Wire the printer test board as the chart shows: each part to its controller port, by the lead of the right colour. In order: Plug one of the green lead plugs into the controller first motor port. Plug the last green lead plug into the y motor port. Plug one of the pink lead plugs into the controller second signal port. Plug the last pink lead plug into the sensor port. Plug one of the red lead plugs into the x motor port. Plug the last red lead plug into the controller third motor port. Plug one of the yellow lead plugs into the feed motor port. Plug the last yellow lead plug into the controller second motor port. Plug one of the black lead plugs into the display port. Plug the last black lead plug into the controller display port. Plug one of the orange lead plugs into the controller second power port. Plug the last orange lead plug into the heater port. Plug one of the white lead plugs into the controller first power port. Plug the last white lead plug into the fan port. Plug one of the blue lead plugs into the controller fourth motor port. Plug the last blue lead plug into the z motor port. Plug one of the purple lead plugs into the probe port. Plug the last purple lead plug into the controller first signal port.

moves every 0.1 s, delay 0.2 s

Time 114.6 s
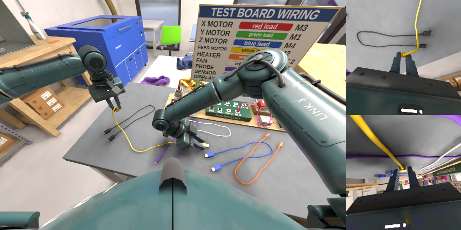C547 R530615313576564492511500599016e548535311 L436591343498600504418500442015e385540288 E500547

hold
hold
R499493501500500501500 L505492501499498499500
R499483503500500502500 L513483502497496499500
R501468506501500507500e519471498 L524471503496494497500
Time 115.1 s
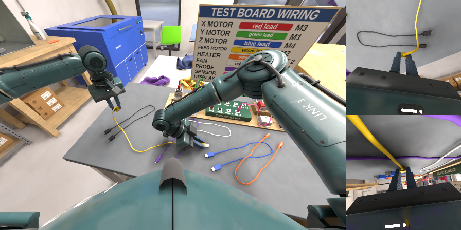C547 R530614313576564492511500599015e549534311 L436591343498600504419500442015e385539288 E500547

R504453510501501513500e535458494 L534463504495492496500
R507444514502502519500e550455488 L544464502494490495500
R509442517502502523500e559460481 L552471500493489494500
R512443519503502524500e561469476 L558479498494489493500
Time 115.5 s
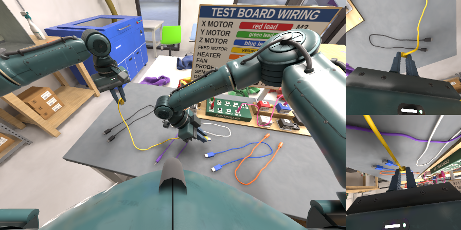C547 R531597316566575492511500599015e564518308 L448577344503600497425500434015e395534297 E500547

R517446521503502524500e561479472 L562484497494489493500
R528454523503502524500e563491468 L564487496495489493500
R538465526503502524500e562503465 L564487496495489492500
R539480532504502524500e552514469 L564487497495489492500
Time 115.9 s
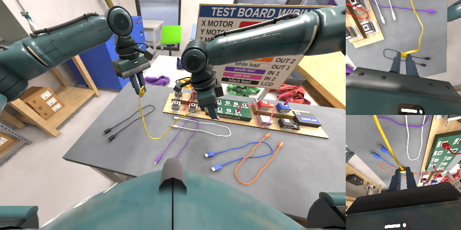C547 R540571326530595495514500599015e591508296 L477567343515598488439500421015e412531306 E500547

R535494539504502524500e539521477 L562489499495490492500
R527511547504502524500e525527489 L556499507496490492500
R519525554504502524500e513530499 L549511517496489492500
R515531557505502523500e503532508 L541524528497489492500
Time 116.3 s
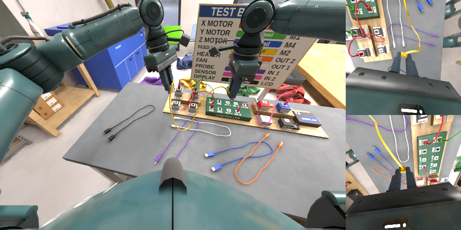C547 R553566340497600500516501599015e609516286 L501563343527595484450500413015e430530311 E500547

R514532557505502523500e497532511 L534533535497489491500
R511532549505502524500e494533512 L526537534498489491500
R506532540505503524500 L519537530498489492500
R502532527505502520500 L511536522499491493500
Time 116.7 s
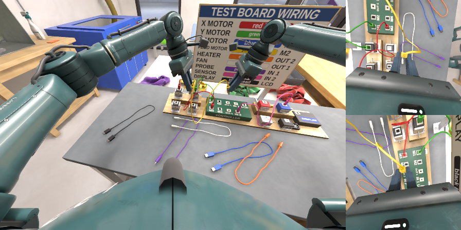C547 R561578364462592506519501598015e608530290 L519574355541590484466499406015e445538312 E500547

R499533516504501516500 L504535514500493494500
R496528508502501510500 L500529508500496497500
R497521503501501504500 L499521504500498499500
R499512500 L500512501
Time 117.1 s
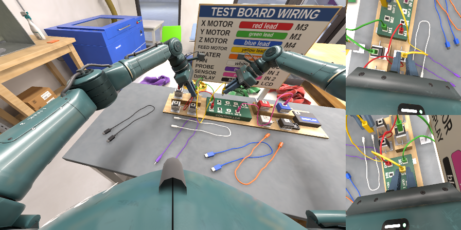C547 R562593375438577513521500598015e606543293 L524590363551585488478500402015e449547311 E500547

R499506499 L499506500
R499503500 L499504500500500500500
R499503500 L499503500
hold
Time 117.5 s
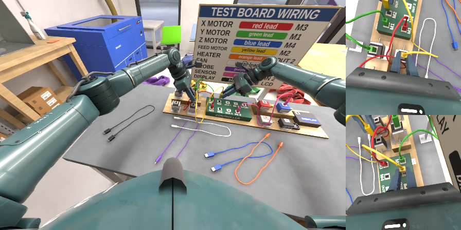C547 R562597375437577514521500598015e605545293 L524593364552585489479500402015e449549311 E500547

R500501500 L500501500
hold
hold
hold
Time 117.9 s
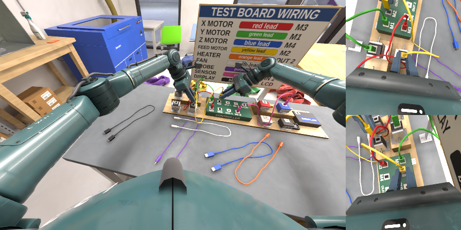C547 R562597375437577514521500598015e605545293 L523594364552585489479500402015e449549311 E500547

R500502499 L500501500
R502504498 L500504500
R503507499 L500507500
R502509500 L500509500
R500511500 L500511500
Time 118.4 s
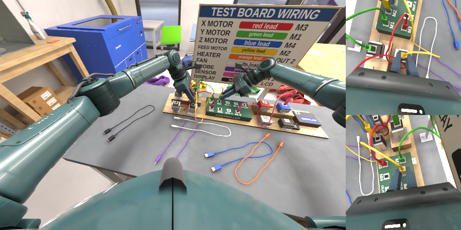C547 R562599374437577514521500598015e605546293 L523595364552585489479500402015e450550310 E500547

R500513500 L500513500
R499517500 L500516500
R499519500 L500518500
R499521500 L500519500
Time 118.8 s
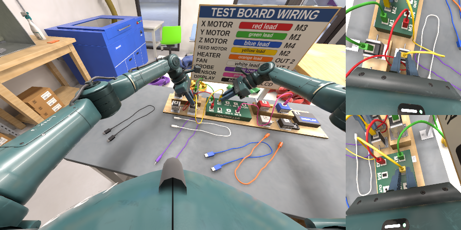C547 R563602375437576514521499598015e605549294 L524599365553584490479501402015e450552311 E500547

R499519500 L500517500
R499518500 L500518500
hold
hold
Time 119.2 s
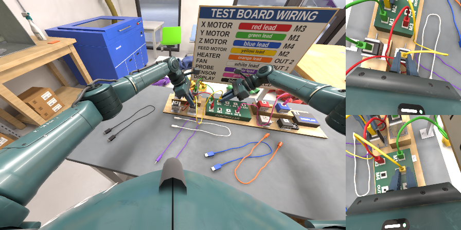C547 R563603376436576515522499598015e605550294 L524600365553584490479501402015e451553311 E500547

R500514500 L500513500
R501510500498499498513 L499509500499500502513
R501509500 L499508500
hold
hold
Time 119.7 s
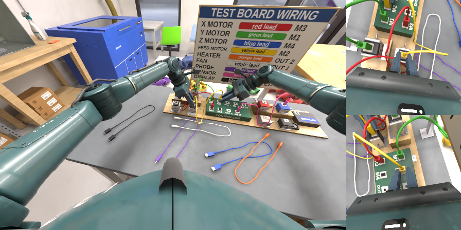C547 R563604374437576513521500598023e605549293 L523601364552584489479500402023e450553310 E500547

R500501501 L501500501
R504493500 L497491502499500500500
R509482499499500500500 L493479503498500501500
R512468498 L490466503
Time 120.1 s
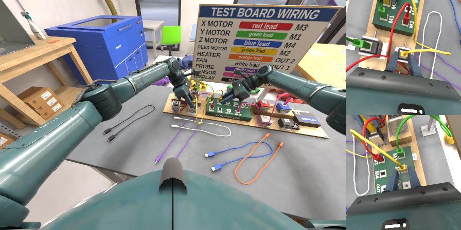C547 R563604374437577513521500598028e605549293 L523601364552585489479500402028e450553310 E500547

R513459498500502499500 L489458503500500501500
R509457495499507495500e516473487 L486456501501497505500
R503462491497514490500 L484460497502494510500e485472503
R494476482494521485500 L477473491502491515500e479475502
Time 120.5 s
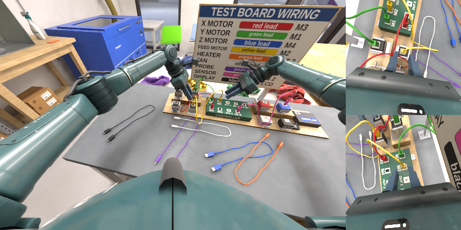C547 R568590373439578514524501597028e610541289 L518586365550586488479499402028e446544311 E500547

R486490473491525482500e510483489 L469486485502489518500e473479500
R481498467489528481500e504478492 L463496481502488521500
R479499464487530482500 L460498479501487522500
R477499460485530484500 L459499478500487522500
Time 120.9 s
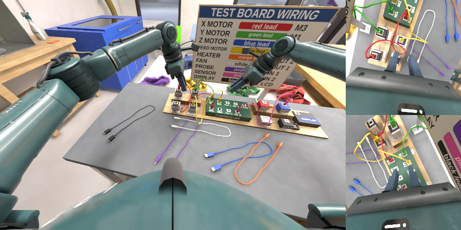C547 R565580364465591521554501584028e615529283 L507575360529596497494499400028e436533312 E500547

R476501459482530485500 L458502478498487522500
R474501461481530487500e474482521 L457503479497487522500
R472502464480530489500e470485523 L456505480496487522500
R467506472479530491500e464493527 L457506481495487522500e494486496
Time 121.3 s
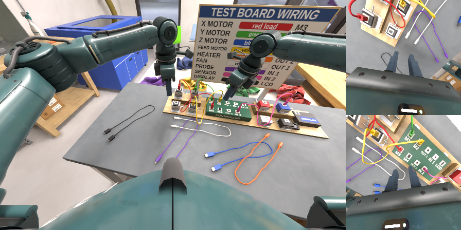C547 R553581345498600505588500547028e607520289 L486576349492600498517500401028e428528310 E500547

R461511480478530494500e460503529 L457507481493487521500e497477495
R457514486477530497500e460511528 L456506480492487521500e500474494
R455514490478530499500 L457505479492487521500e503477495
R453514491478530501500 L458504479491487521500e506480495
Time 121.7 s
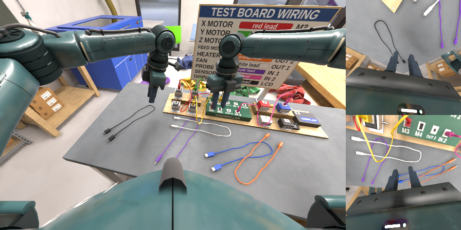C547 R539584336503597476600499509028e591520301 L470578342466593487534500406028e426520308 E500547

R452514492479530504500 L458503479490486520500e504490498
R451514493480530507500 L458503479489486519500e497502500
R452514494481529509500 L460504480488487518500e496506501
R460511495485524509500 L468503483490490515500e500502501
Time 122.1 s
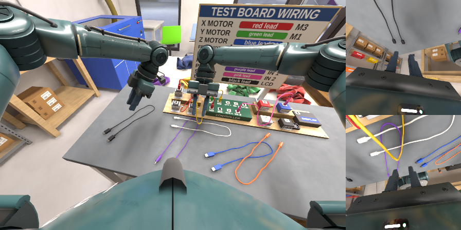C547 R518590332482584448593498464028e579531308 L451580332444575466553500415028e427515307 E500547

R471508497490518507500e503526499 L477501487492492511500e504497500
R485504499495510504500e504520499 L488500493e504497500
L496500498e502498500
L500500500500500500500
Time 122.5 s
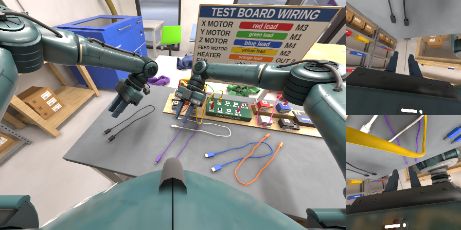C547 R502595330455568442577497436028e578541308 L438581326437557447565500424028e427515307 E500547

R500500500
hold
B502504503
B506511507
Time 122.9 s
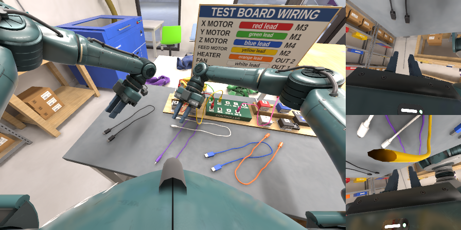C547 R502595330454568443577498436028e578542308 L438581326437557447565500424028e427515307 E500547

B511518512
B514524517
B516529520
B517532521
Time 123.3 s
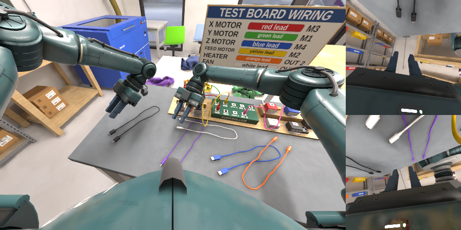C547 R502595330454568443577498436028e578542308 L438581326437557447565501424028e427515307 E500547

B518532521
B516528520
B513523517
B509517512
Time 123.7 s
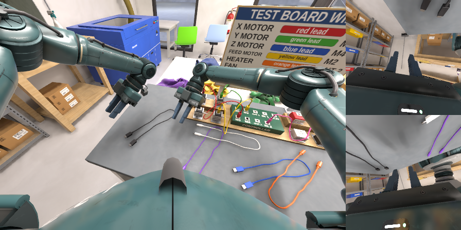C547 R502595330455568443577498436028e579541308 L438581326437557447565500424028e428515307 E500547

B505510507
hold
hold
hold
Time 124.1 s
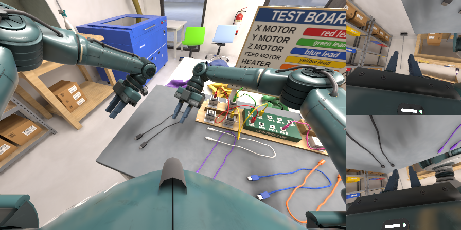C547 R502595330455568443577498436028e579542308 L438581326437558447565500424028e428515307 E500547

hold
hold
hold
hold
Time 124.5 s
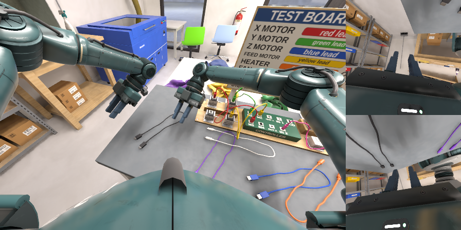C547 R502595330454568443577498436028e578542308 L438581326437557447565500424028e427515307 E500547

R490501496501500501528 L492501496
R478502490 L481503490
R460503482501500501500 L466506483500500499500
R445504476e472502506 L453508477e459492484
R440507473e465503507 L446509472500500499500e454492478
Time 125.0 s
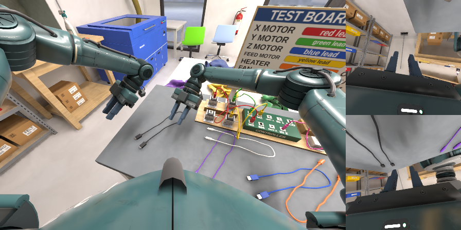C547 R495595327454568443577499436042e574543309 L433582323437557447565500424028e419513304 E500547

R445509475500501500500e465505505 L446509472e455494475
R462511483 L456508477
R480511491 L469505484500501500500
R493508497 L484502492
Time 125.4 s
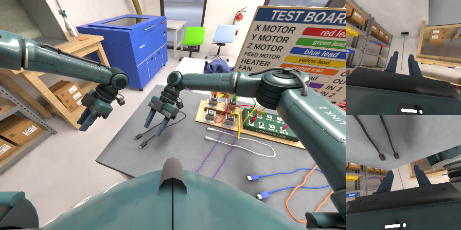C547 R471599316453568444577500436056e560545311 L410586311438558448565500424028e401511295 E500547

hold
L500500500
R500500500
R499501500500500500472
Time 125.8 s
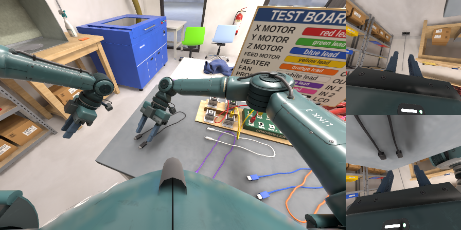C547 R468601315453568444577500436056e559546311 L404587308438559448564500423028e397511292 E500547

R498506499
R497512499
R495521498
R494526498500501500500
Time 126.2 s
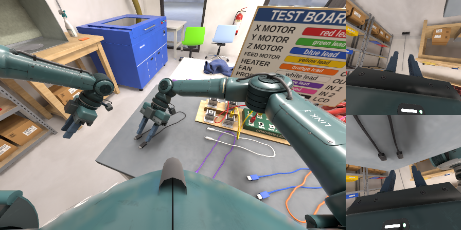C547 R467604314453568444577500436035e558548311 L404587308438558448564500423028e397511292 E500547

R496522499
R499514499500500500472
R500506500
R500502500
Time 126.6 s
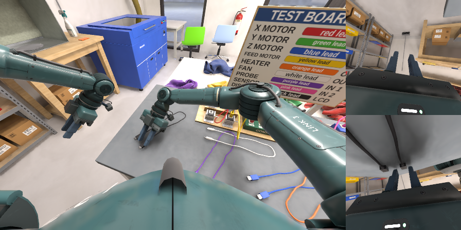C547 R465613314453568444576500435023e555553310 L404587308438558448564500423028e397511292 E500547

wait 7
R500501499
hold
hold
R501494499e502494501
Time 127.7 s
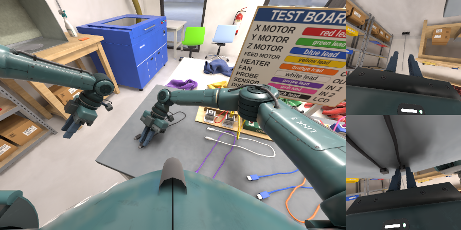C547 R465613314452568444576500435015e555554310 L404587308438558448564500423028e397511292 E500547

R503487499500501500500e507488502
R512479503 L504501501
R525477508 L511502503501500500528
R541480513 L529505509
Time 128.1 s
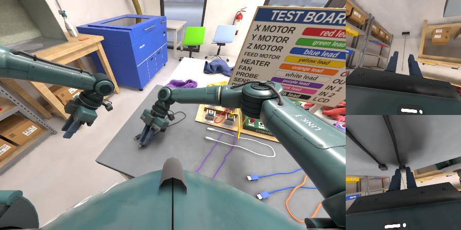C547 R468608314452568445575500434015e559550311 L405587308438558448564500423028e398511293 E500547

R553487516e540489495 L546508514e534508524
R557490518e540490493 L558511517e545511528
R557491517500499500500e537492491 L563512518e550515526
R557491517e534493489 L564512518500500499500e553519523
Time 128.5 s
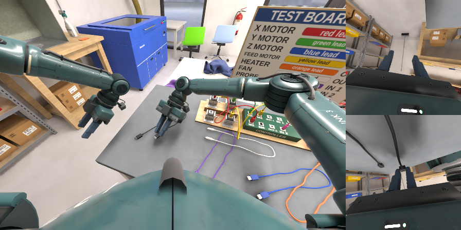C547 R489602321452568445575500434015e575545309 L422590314437559449564501423056e411515302 E500547

R556492517e531494489 L563512518e553521518
R556496518e527497489 L561514517e555524514
R554502517e521500490 L555516515e550526508
R543506514 L537515511e536522504
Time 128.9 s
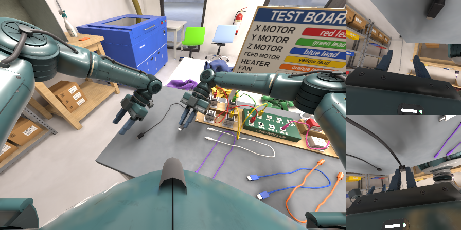C547 R514599328452568445576500435015e589542304 L450596322438559448564500423056e435524310 E500547

R530507510500500500500 L519513506
R515505505 L506508503
R505502502
hold
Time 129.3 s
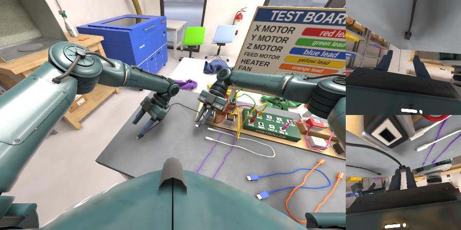C547 R528601333452568445576500435015e593544301 L461601325438559448564500423056e446532311 E500547

hold
L500500500500499500500
hold
L499503500500499500472
L499509499500499500500
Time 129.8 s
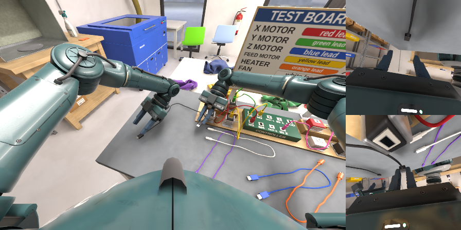C547 R528601333452568445576500435015e593544302 L461601325438559448564500423056e446532311 E500547

L499518499500497500500
L499526498500495500500
L499526498500495500500
L500519499500497500500
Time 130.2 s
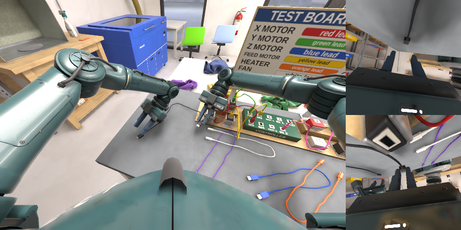C547 R528601333452568445576500435015e593544302 L461607324440559446567500426033e446537312 E500547

L501511500500499500472
hold
L500502500
hold
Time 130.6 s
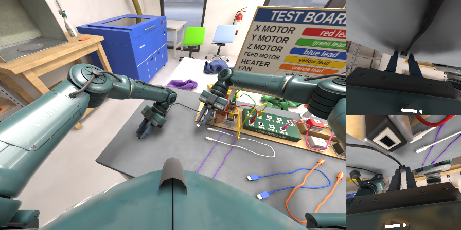C547 R528601333452568445576500435015e593544302 L461614324442558443570500429024e447542312 E500547

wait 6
R499500501
hold
hold
hold
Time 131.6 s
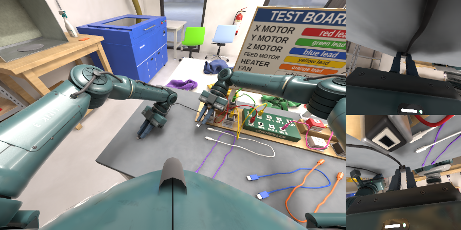C547 R528601333452568445576500435015e593544302 L461614324442558443570500429015e447542312 E500547

R500496498502497498500e500500501 L497493501502500499500e496488501
R500490494504492496500e500488500 L497482500503501498500
R500479488508486494500 L499467500505503495500
R500471483511481493500 L500456501507506492500
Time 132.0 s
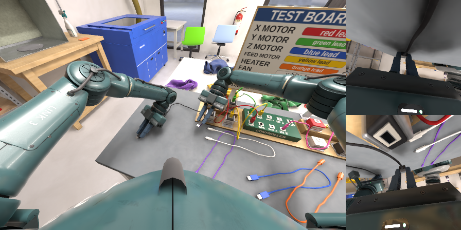C547 R528599332457571444579500439015e593542301 L460610324443560445570500428015e445537311 E500547

R500467482514478493500 L501451502509508489500
R499465483515476494500 L502449502511509486500e469449486
R499464483515476495500e498467496 L502449502511510484500e467452481
R498466483515477496500e498468494 L502450500510510485500e467460479
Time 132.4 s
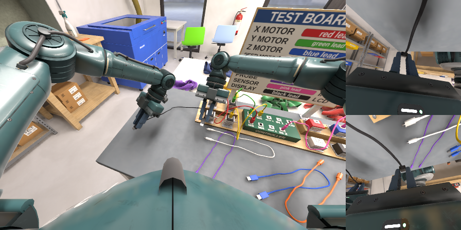C547 R528585324482585451594501467015e593529301 L461590324448576461561500421015e433516308 E500547

R498472487513481498500 L502459499508508488500e473471481
R498480491509487499500 L502472499506506491500
R499490496504493499500 L502486500503503495500
R500497499501498500500 L500495501
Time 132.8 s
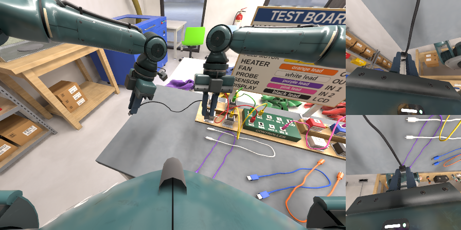C547 R527573319498594466600500495015e593518299 L462572324461589478550501413015e421502300 E500547

hold
hold
hold
hold
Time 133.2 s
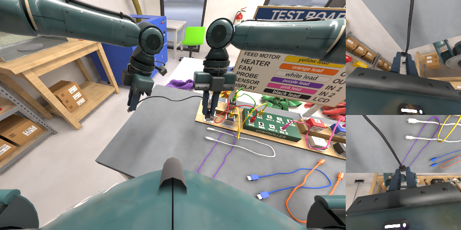C547 R527572318499594467600500497015e593517299 L462570324462590479550501413015e420502300 E500547

L500501500
hold
L500501500
hold
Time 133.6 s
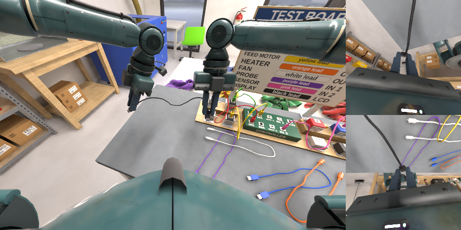C547 R527572318499594467600500497015e593517299 L462571324462590479550501413015e420502300 E500547

hold
hold
hold
hold
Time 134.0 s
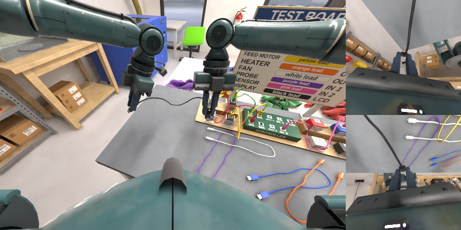C547 R527572318499594467600500497015e593517299 L462571324462590479550501413015e420502300 E500547

B500499499
B499496498
B499492497
B499489495
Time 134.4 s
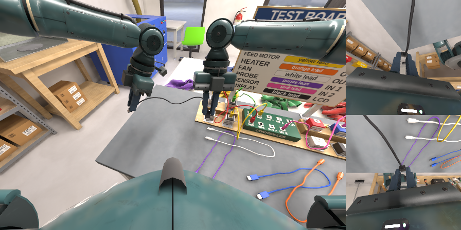C547 R527572318499594467600500497015e593517298 L462571324462590479550501413015e421502300 E500547

B498485493
B497482491
B497479490
B497476489
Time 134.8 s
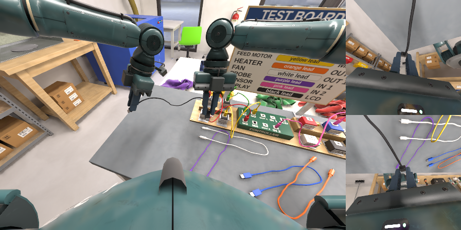C547 R527572318499594467600500497015e593517298 L462571324462590479550501413015e421502300 E500547

B497473488
B496470486
B495468485
B495466484
